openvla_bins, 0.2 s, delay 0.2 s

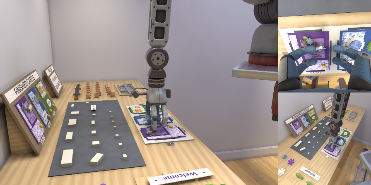R 62 121 894, 0 97 24, -18 -24 95, 39, tips 18 -28 131, 18 27 131, -18 28 131, -18 -28 130. Base. Camera 351, 0 -97 -24

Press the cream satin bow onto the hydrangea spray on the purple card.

129 130 129 128 128 128 79 128 128 128 128 128 128 128 128 128 128 128 128 128 128 128
